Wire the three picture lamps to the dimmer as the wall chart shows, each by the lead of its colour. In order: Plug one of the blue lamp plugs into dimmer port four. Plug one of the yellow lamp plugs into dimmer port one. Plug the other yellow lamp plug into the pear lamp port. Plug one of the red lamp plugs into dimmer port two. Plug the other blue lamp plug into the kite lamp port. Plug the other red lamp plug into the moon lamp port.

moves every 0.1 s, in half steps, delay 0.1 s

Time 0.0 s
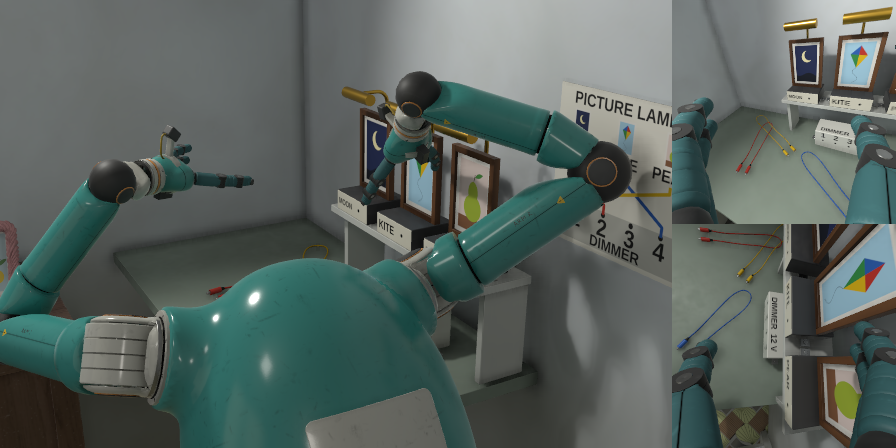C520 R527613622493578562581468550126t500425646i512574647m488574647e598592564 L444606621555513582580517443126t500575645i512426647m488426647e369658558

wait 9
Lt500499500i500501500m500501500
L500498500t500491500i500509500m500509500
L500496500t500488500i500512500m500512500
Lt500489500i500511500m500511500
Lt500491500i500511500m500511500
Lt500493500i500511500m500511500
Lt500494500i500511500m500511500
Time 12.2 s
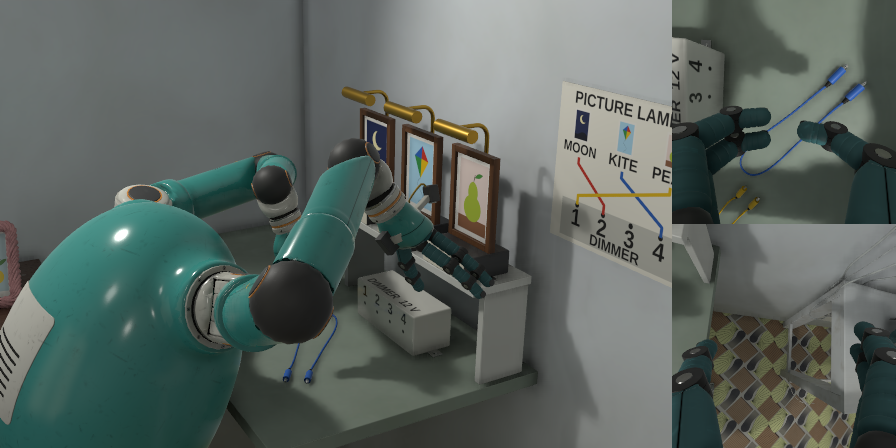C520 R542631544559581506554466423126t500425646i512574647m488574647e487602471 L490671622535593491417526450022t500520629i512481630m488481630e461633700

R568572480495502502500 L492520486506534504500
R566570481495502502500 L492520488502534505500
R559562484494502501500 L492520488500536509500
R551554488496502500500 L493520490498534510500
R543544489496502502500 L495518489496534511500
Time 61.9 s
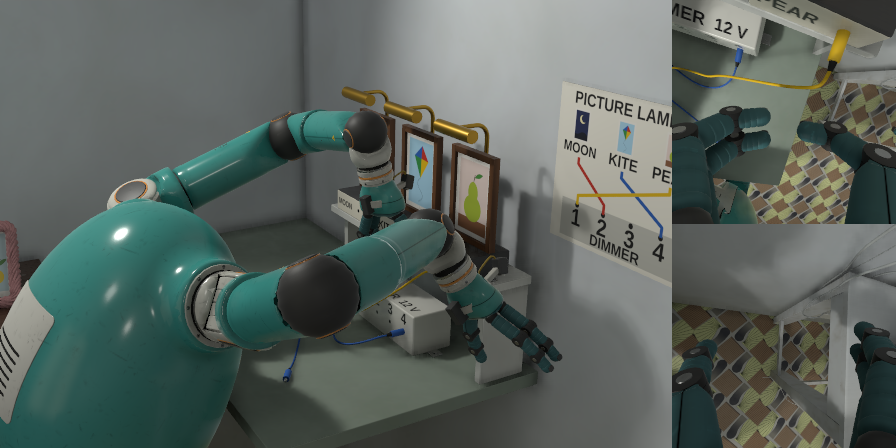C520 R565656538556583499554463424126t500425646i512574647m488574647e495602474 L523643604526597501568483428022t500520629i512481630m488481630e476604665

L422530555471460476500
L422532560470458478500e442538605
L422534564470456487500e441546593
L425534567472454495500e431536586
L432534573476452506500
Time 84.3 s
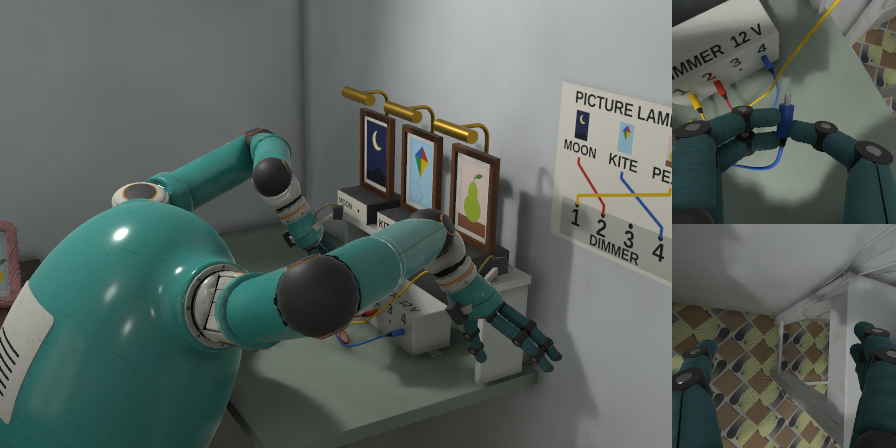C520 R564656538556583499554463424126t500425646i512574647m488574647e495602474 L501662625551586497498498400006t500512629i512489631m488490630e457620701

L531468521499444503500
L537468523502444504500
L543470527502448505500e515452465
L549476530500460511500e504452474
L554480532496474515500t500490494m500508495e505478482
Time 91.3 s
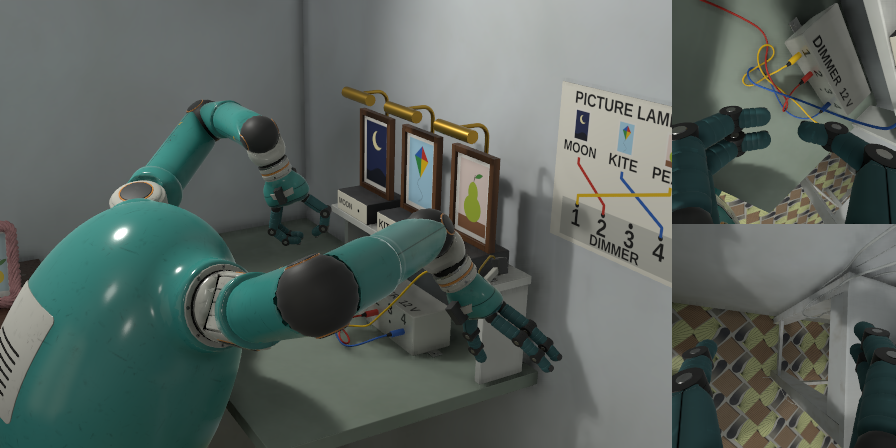C520 R564656538556583499554463424126t500425646i512574647m488574647e495602474 L484652652539592505591463483023t500521629i512481631m488481630e425608714

L457528550483448510500
L460528551484448514500
L462528552486448513500
L462530552489446514500
L460530553489446514500
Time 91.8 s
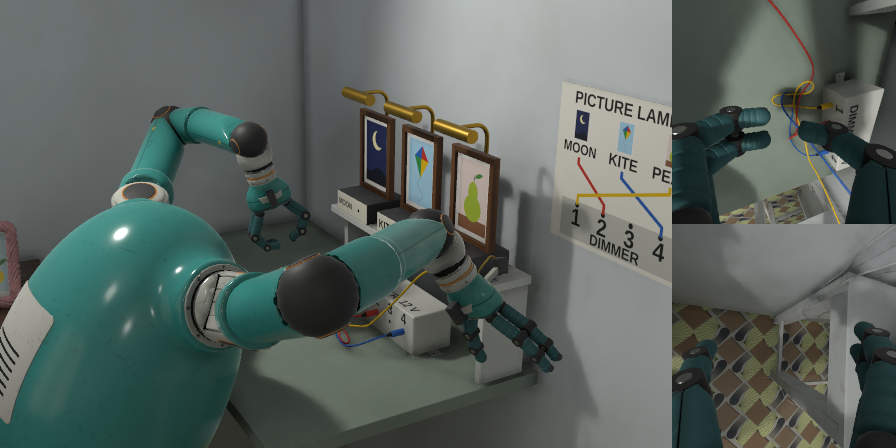C520 R565656538556583499554463424126t500425646i512574647m488574647e495602474 L472660666528596506589472535023t500521629i512481631m488481630e406612718

L460528553491446513500
L460528551491446515500
L458528548492446517500
L456528548494446516500
L456528548494448516500
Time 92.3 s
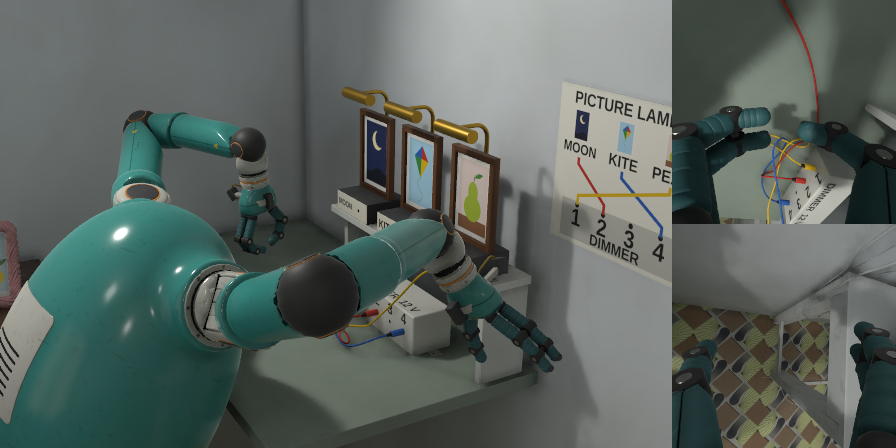C520 R564656538556583499554463424126t500425646i512574647m488574647e495602474 L461669680510599506562489578023t500521629i512481631m488481630e391614717

L455528547495448518500
L454528545496448520500
L454528545497448521500
L455528542499450522500
L460528538500456520500
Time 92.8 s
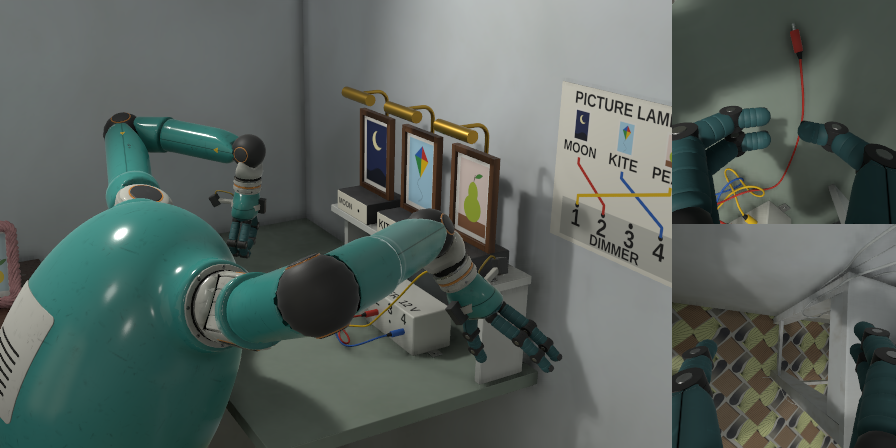C520 R564656538556583499554463424126t500425646i512574647m488574647e495602474 L448677693491600501517500599023t500521629i512481631m488481630e381615715

L469532529502468514500
L481536517502480510500
L491530509502490504500
L497514503
L500502500500500500500
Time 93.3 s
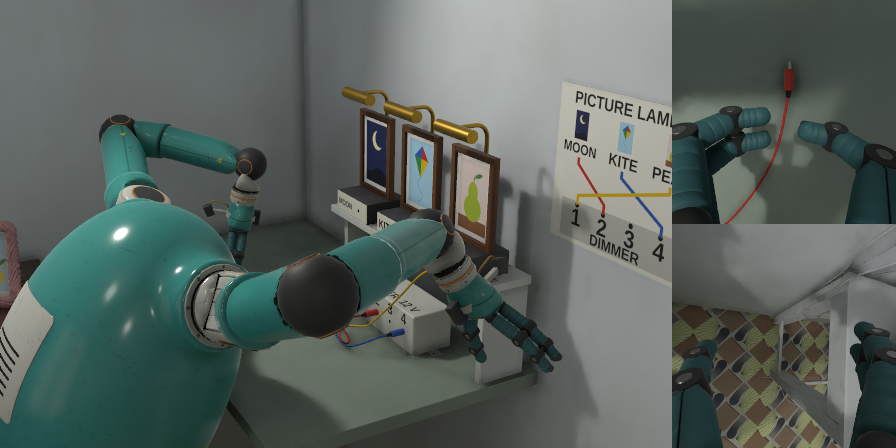C520 R565656538556583499554463424126t500425646i512574647m488574647e495602474 L440685700479598498490500599023t500521629i512481631m488481630e379616714

hold
hold
L500500500
L497504499
L487516499
L473532499
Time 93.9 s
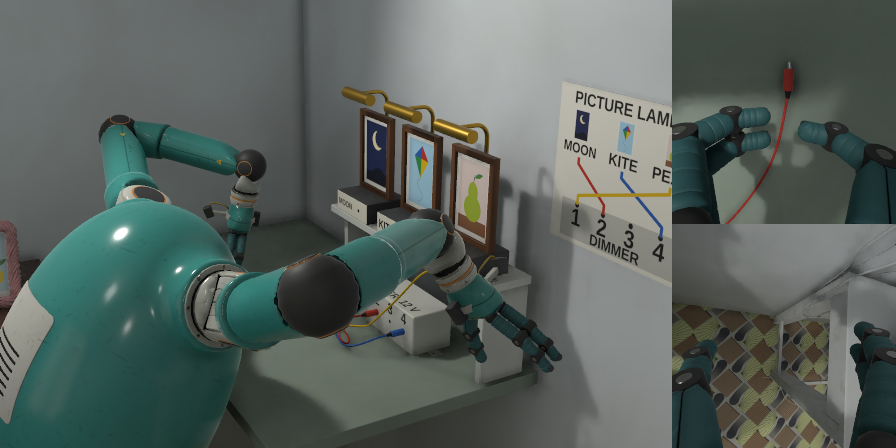C520 R564656538556583499554463424126t500425646i512574647m488574647e495602474 L440686700479598498490500599023t500521629i512481631m488481630e379616714

L465546500
L465552500
L475546498
L488536499
L496528500
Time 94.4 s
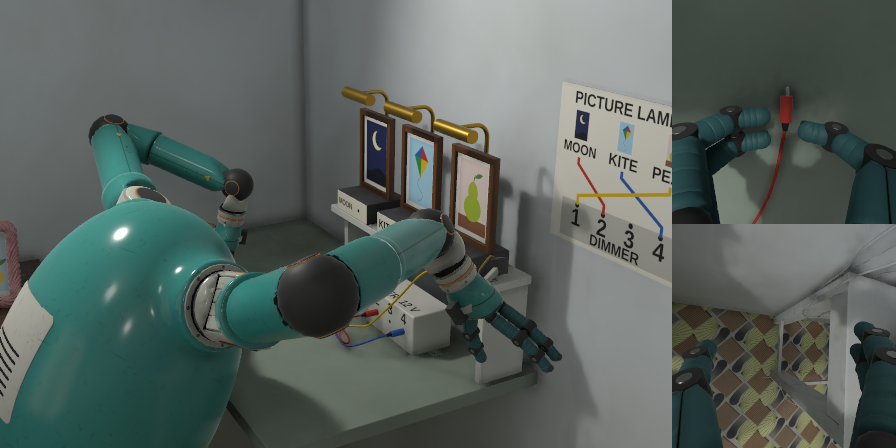C520 R564656538556583499554463424126t500425646i512574647m488574647e495602474 L432698700479598498490500599023t500521629i512481631m488481630e374615712

L500522500
L500516500
L500512500
hold
hold
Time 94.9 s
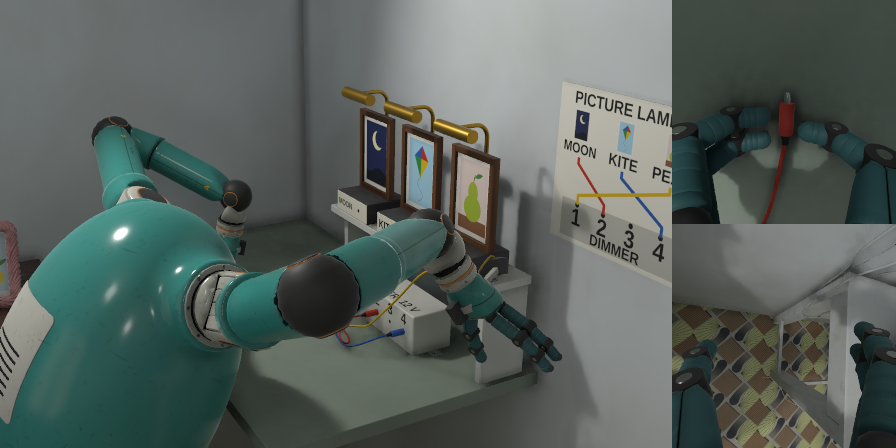C520 R564656538556583499554463424126t500425646i512574647m488574647e495602474 L432703700479598498490500599022t500521629i512481631m488481629e376617713

Lm500499502
hold
Lt500495500i500504500m500502502
Li500505500m500503501
L501504502t500495500i500505500m500504501
Lt500497500i500505500m500504501
Lt500497500i500505500m500504501
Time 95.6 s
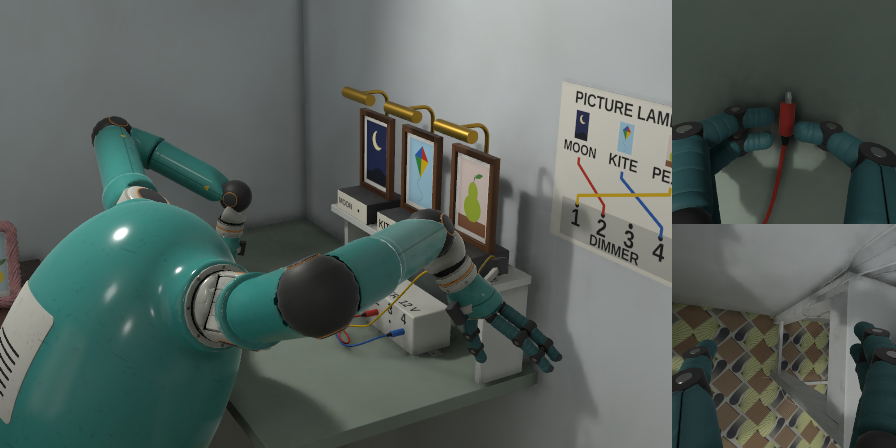C520 R564656538556583499554463424126t500425646i512574647m488574647e495602474 L432703700480598498490500599015t500516629i512485631m488484629e376617713

Li500505500m500503501
Lt500497500i500505500m500503501
Lt500502500i500500499m500503502
Lt500502500i500499500m500503502
Lt500498498i500503498m500500501
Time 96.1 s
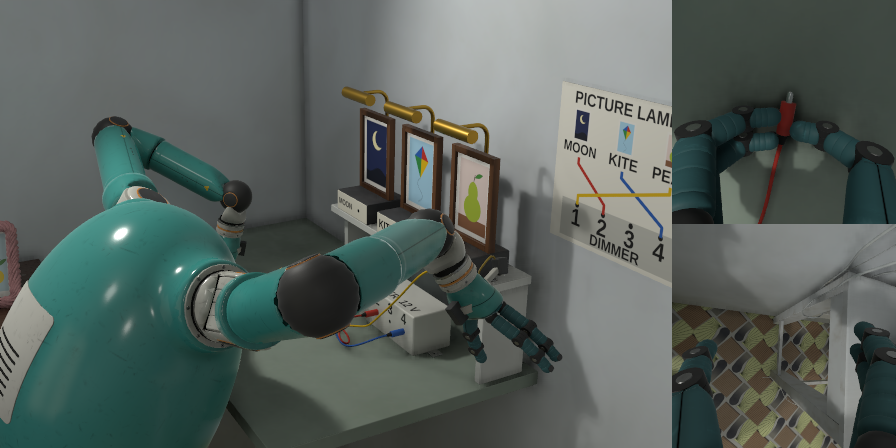C520 R564656538556583499554463424126t500425646i512574647m488574647e495602474 L432703700480598498490500599008t500514630i512489631m488488629e376617713

Lt500490495i500508496m500503498
Lt500486492i500512494m500508496
Lt500485491i500513493m500510495
hold
hold
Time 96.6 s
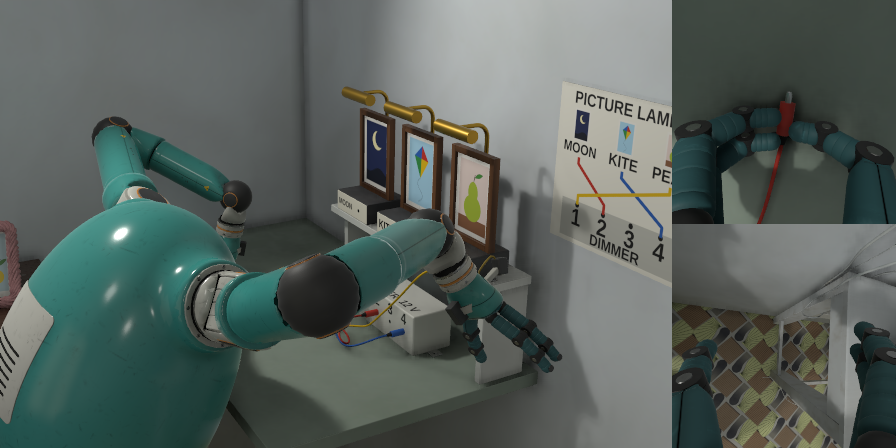C520 R564656538556583499554463424126t500425646i512574647m488574647e495602474 L432704700480598498490500599005t500512629i512490630m488490628e376617713

Lt500486491
L498498501
L498490501
L500476500t500487491i500513493
L502462499t500490494i500511495m500506498
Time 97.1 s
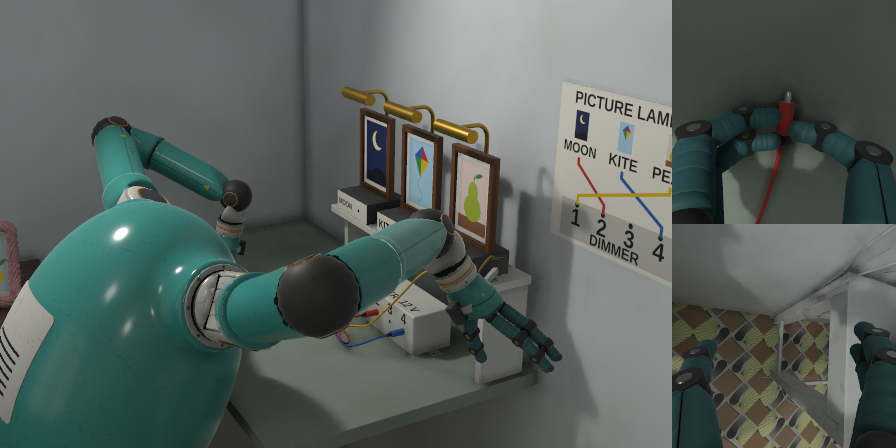C520 R564656538556583499554463424126t500425646i512574647m488574647e495602474 L432703700479598498490500599005t500512629i512490631m488490629e375616713

L505452498501508497500
L514442492500520491500m500507497
L524444485501534487500t500489493i500511494e485496491
L531454481501544484500
L537466479503550483500
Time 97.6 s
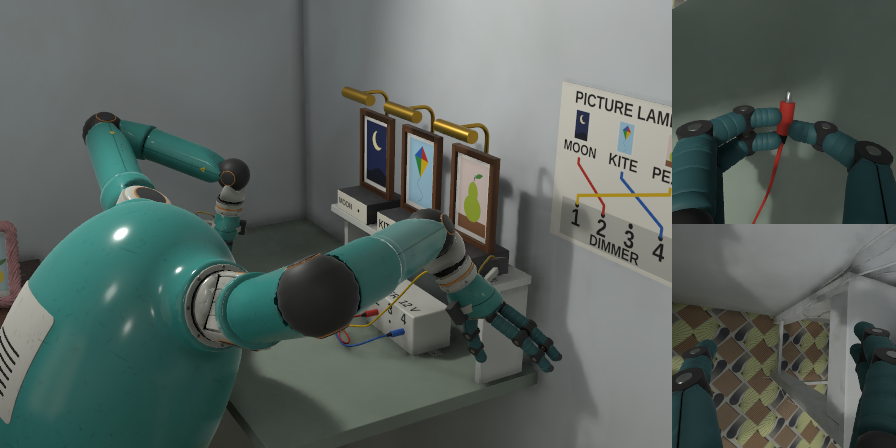C520 R564656538556583499554463424126t500425646i512574647m488574647e495602474 L435689698485599501505500600005t500512630i512490631m488491630e371614710

L537472479503552483500
L531478481504544485500
L518488487503528492500t500487492i500513493m500508496
L512492492502518495500t500489493i500511494m500507496
L511494495501514497500
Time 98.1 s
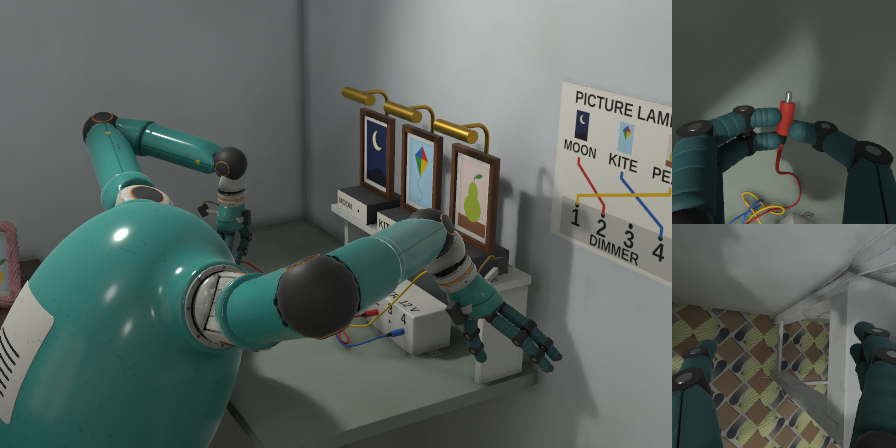C520 R564656538556583499554463424126t500425646i512574647m488574647e495602474 L443682694500600508543493590005t500512630i512490631m488491630e372614711

L511494495501514497500
L510492493501514497500e505486498
L510492493503514497500e506482495
L511492491503520497500e507486497
L522484486505534496500e515498504
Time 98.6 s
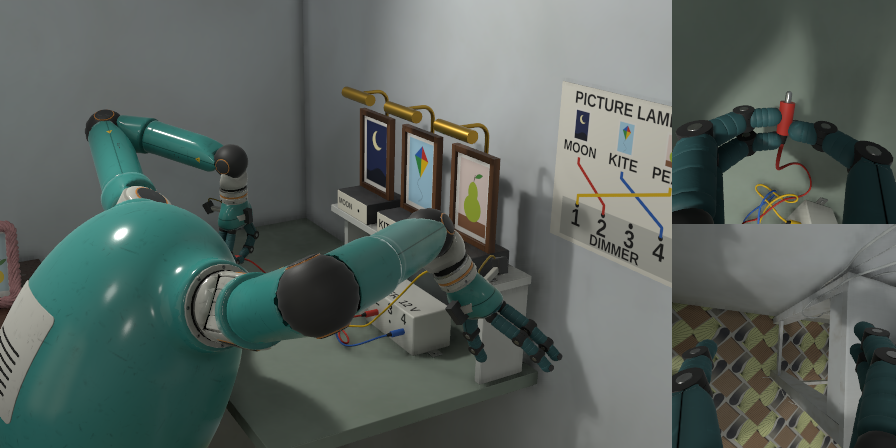C520 R565656538556583499554463424126t500425646i512574647m488574647e495602474 L446680692504599509555490583005t500512630i512490631m488491630e373612711

L533478481506546493500e524514513
L536476477506552495500e536538526
L538472476507554497500e547552531
L538474476506556499500e560564534
L540470477508556499500e570554528
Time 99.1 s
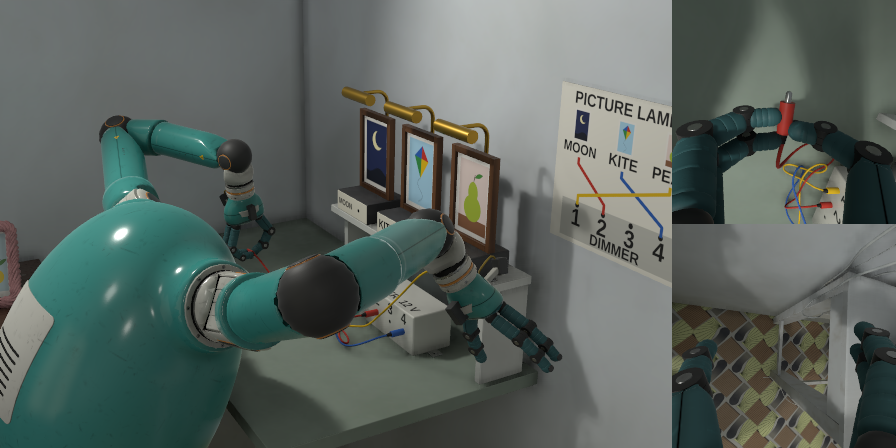C520 R564656538556583499554463424126t500425646i512574647m488574647e495602474 L454675687512599511583484553005t500512630i512490631m488491630e381618715

L538472476509554500500e569540521
L538474476509554500500e572530513
L538474476511554500500e572526509
L538474476513552499500e571520507
L539474476514552498500e564502502
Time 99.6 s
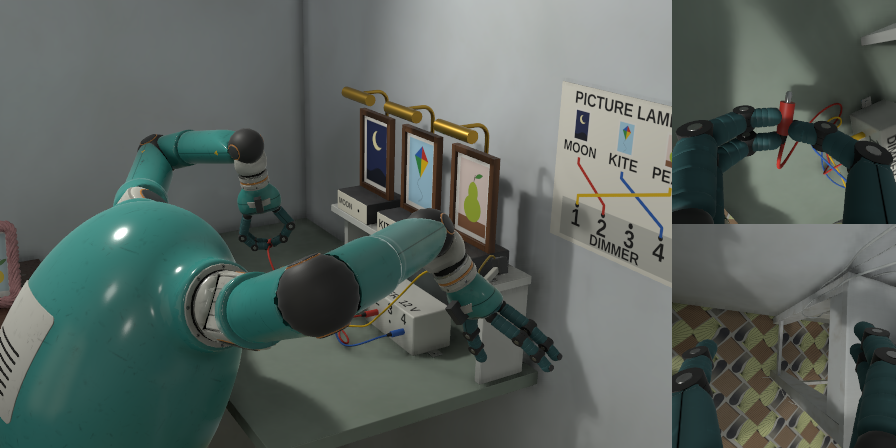C520 R564656538556583499554463424126t500425646i512574647m488574647e495601474 L465667680518598512598481503005t500512630i512490631m488491630e400629721

L540474477516552497500e556486497
Re498496501 L541476479520552495500t500488492i500512493e546480495
L541476479521550493500t500487491i500513492m500509495e544480491
L542474481523548492500t500485490i500514492m500510495e543486494
L542474481525548493500i500515491m500510494e543480489
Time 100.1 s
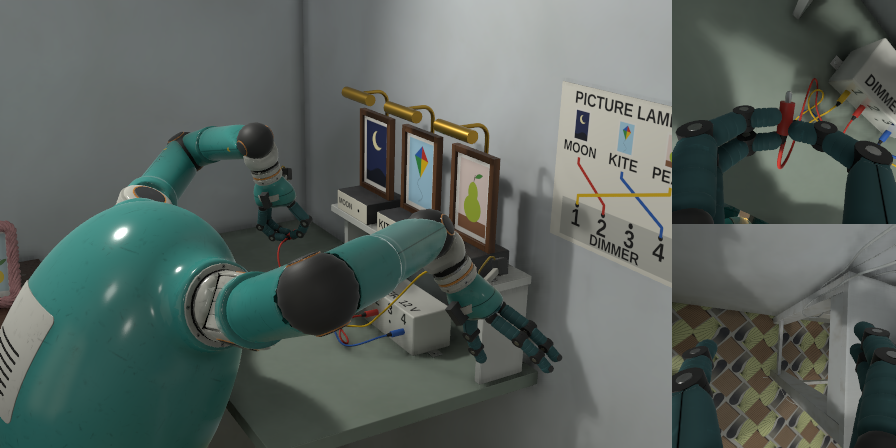C520 R564656538556583499554463424126t500425646i512574647m488574647e495601474 L476660674529594517586483453005t500512630i512490631m488491629e415627720

L547476483527548497500t500486491i500514492m500509495e543472487
L554476489526546499500t500487492i500513493m500508496e538470487
L560478501516536506500t500489493i500512494m500507497e536482488
L560482512506522513500e536490488
L553490520498512514500m500507496e525488488
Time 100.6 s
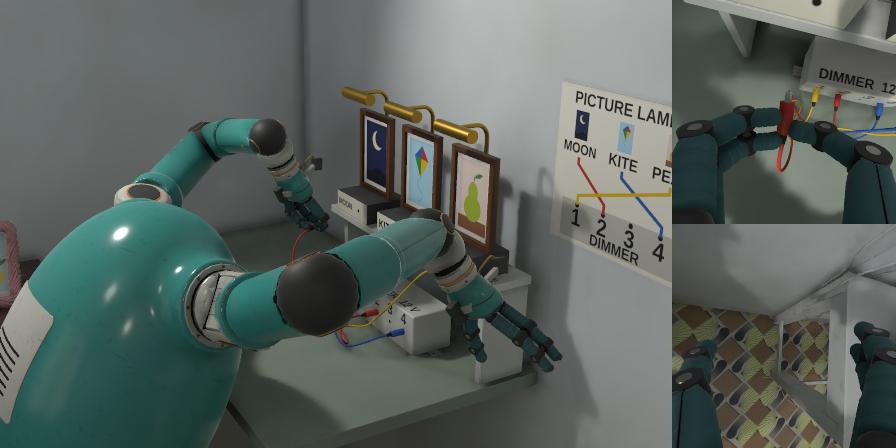C520 R564656538556583499554463424126t500425646i512574647m488574647e495601474 L490653671538589523559496419005t500512630i512490631m488491630e427621717

L540494519492504512500e512486492
L520496511494500507500e508490494
L506498504
hold
hold
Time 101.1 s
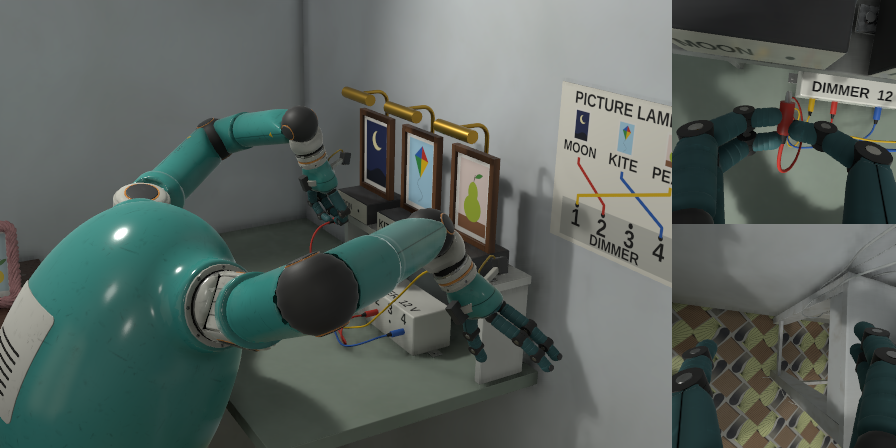C520 R565656538556583499554463424126t500425646i512574647m488574647e495601474 L499651674531593519554499416005t500512630i512490632m488491630e431618715

L500498500500500500500
L503496503496500506500
L507494506492500512500
L510494507491500515500
L510492507493500514500
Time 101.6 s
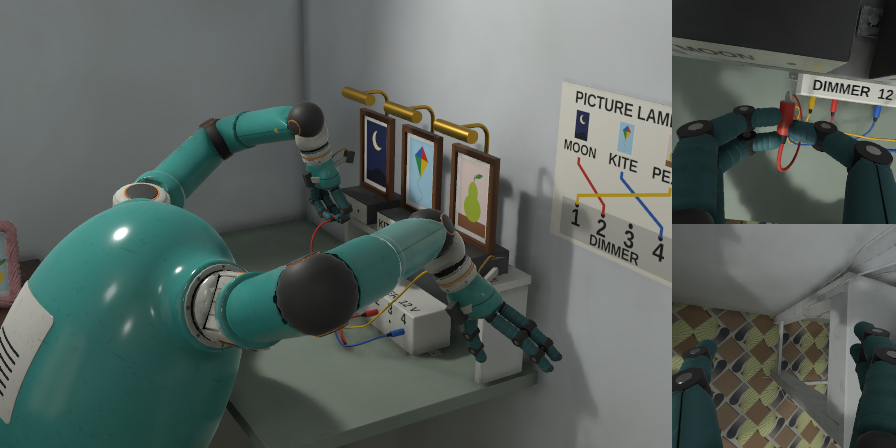C520 R564656538556583499554463424126t500425646i512574647m488574647e495601474 L500650675525596515554499416005t500512630i512490632m488491630e432618715

L510492507493500514500
L510494507492500512500
L510496508495500509500
L512498508
L512500508
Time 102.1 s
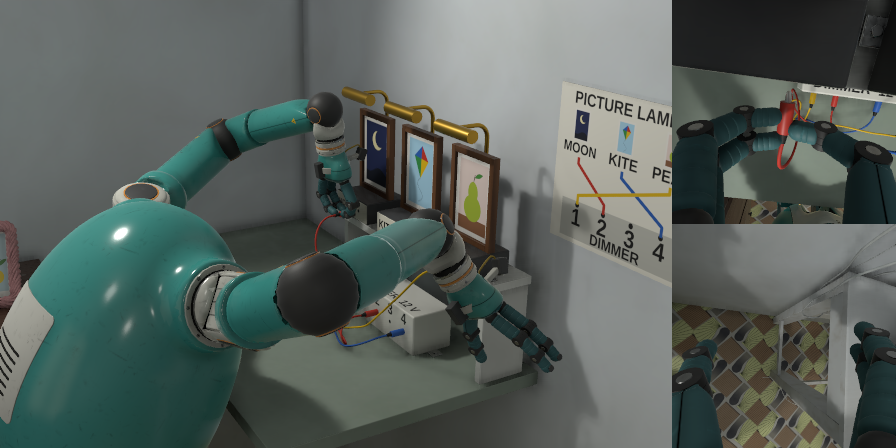C520 R564656538556583499554463424126t500425646i512574647m488574647e495601474 L502649677515598510554500416005t500512630i512490632m488491630e437618713

L512500508
L511500506
L511500506t500488492m500508496
L512500508t500486491i500513492m500509495
Lt500485490i500515492m500510494
